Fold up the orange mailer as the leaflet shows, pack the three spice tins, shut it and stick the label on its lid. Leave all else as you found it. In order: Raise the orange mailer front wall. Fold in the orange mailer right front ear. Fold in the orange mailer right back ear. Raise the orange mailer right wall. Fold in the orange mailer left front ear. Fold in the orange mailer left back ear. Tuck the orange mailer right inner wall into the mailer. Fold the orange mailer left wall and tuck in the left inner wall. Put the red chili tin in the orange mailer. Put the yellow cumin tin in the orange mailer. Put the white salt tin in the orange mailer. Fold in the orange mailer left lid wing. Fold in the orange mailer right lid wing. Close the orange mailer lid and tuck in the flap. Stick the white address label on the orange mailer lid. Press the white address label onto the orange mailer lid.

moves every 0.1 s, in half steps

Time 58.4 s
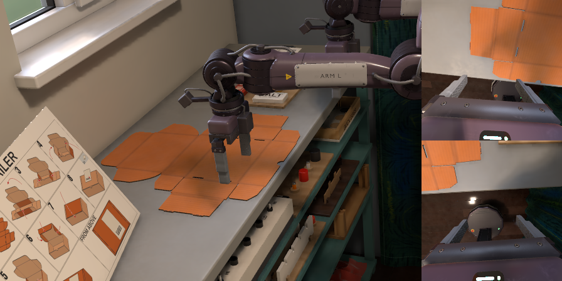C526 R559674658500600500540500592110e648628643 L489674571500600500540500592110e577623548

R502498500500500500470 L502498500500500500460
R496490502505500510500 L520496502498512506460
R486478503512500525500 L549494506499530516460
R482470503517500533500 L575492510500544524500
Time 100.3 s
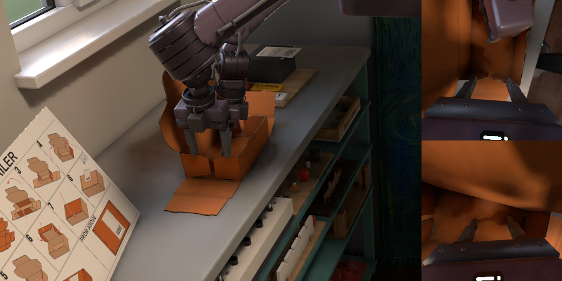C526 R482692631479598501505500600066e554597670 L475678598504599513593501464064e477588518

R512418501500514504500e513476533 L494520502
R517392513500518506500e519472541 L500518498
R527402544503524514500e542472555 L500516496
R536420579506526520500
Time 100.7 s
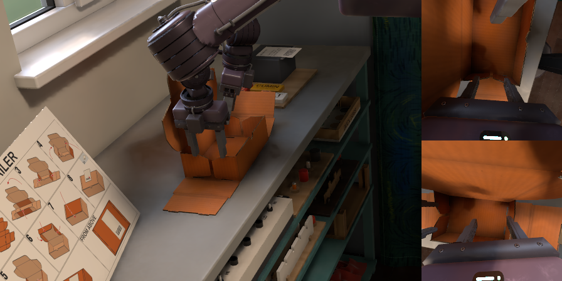C526 R487671637471595507520499598066e560591680 L474679598504599514593501464055e477588519

R540440603506526524500 L500516496498500498500
R541456615504524526500
R543476619504516526500e623456559
R543492619504506524500
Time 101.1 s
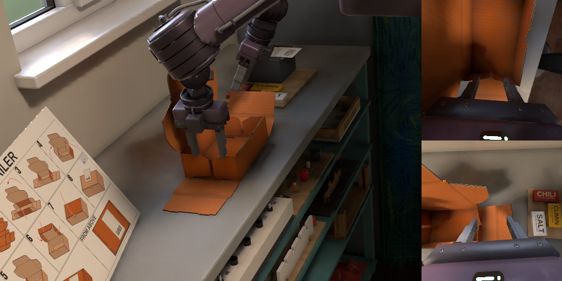C526 R496663663455588515534502594066e584583694 L474679599504599514593501463055e477588519

R541504617500500524500
R539516613500496524500
R531534594500494522500
R521544569497492518500
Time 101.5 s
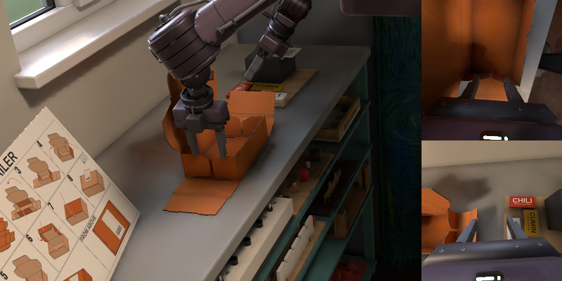C526 R504668685441580513531508595066e608575698 L474679599504599513593501463055e477588519

R511532533 L500516496
R503510508
R500502496
hold
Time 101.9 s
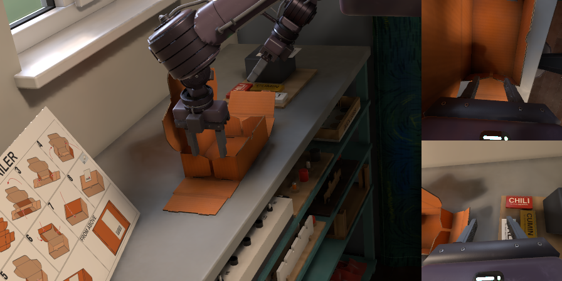C526 R505671688439578511529509595066e610575698 L474679599504599513593501463055e477588519

hold
hold
R498500496
hold
hold
R498500498
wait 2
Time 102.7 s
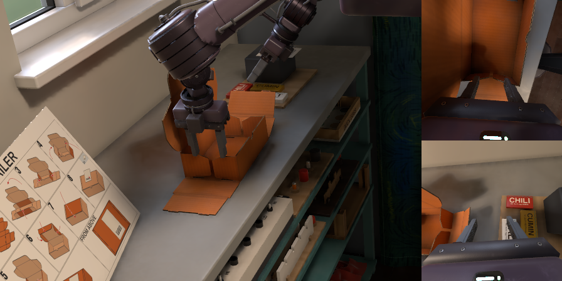C526 R505671688439578511529509595066e610575698 L474679599504599513593501463055e477588519

R500518496498500500500 L500508496
R498536496 L500500496
R498538496498498500500 L500500496
R500530494e482512497
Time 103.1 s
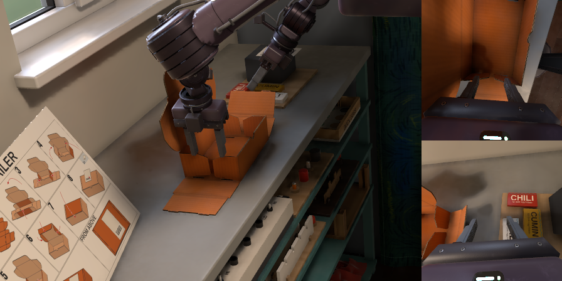C526 R504677688438578510529511595066e608578697 L474678599504599513593501464056e476588519

R504520494
R502508496500500502500
hold
hold
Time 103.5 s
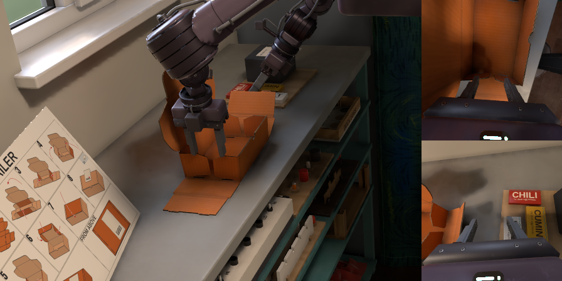C526 R504680687438578509528511595066e606579697 L474678599504599513593501464056e477588519

L504504496
hold
hold
hold
R504498498
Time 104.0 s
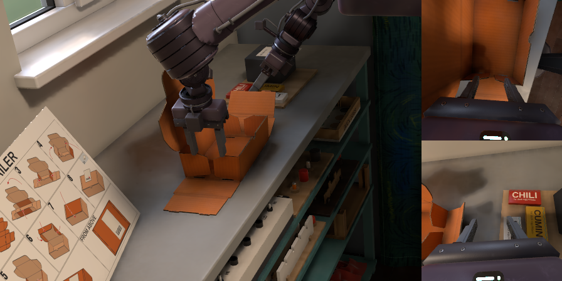C526 R504680687438578509528511595066e606579697 L474678599504599513593501464056e477588519

hold
hold
hold
R497498482 L504508496500500500495
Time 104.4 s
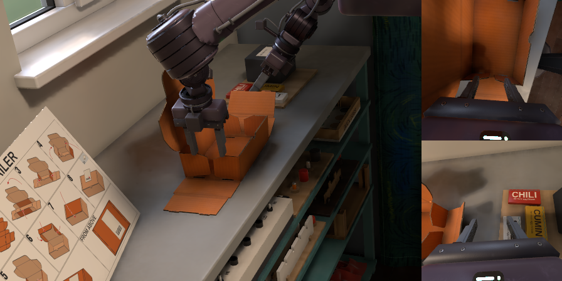C526 R504680687438578509528511595066e607579697 L474678599504599513593501464056e477588519

R493494464 L504512496
R489474455 L504514494
R482456451500502500500 L504514494
R478452446502502500500
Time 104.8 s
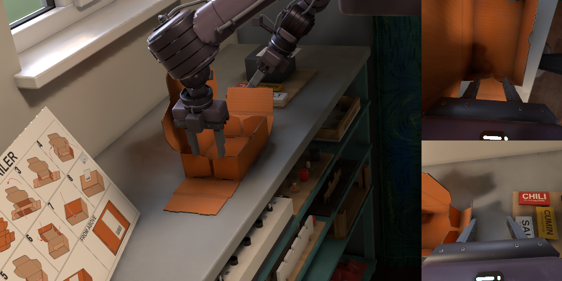C526 R501673677438578510529511595066e606580697 L474679599504599514593501464051e477588519

R477458438504504498500 L504514494
R477464434508506497500
R477470432512508495500e447524492
R477480434512510495500e441528488
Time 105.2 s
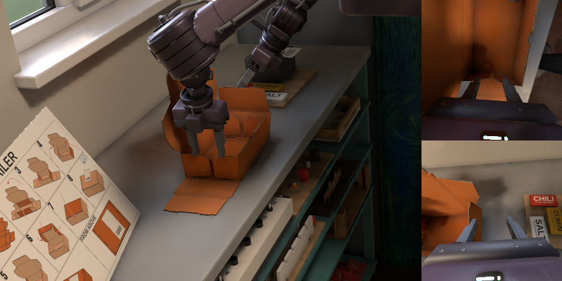C526 R496666663441579518534504594066e599583696 L474679599504599514593502464051e477588519

R479492437510508497500e444534482
R482508445506504498500e452534480
R484524453e458530479
R485534459
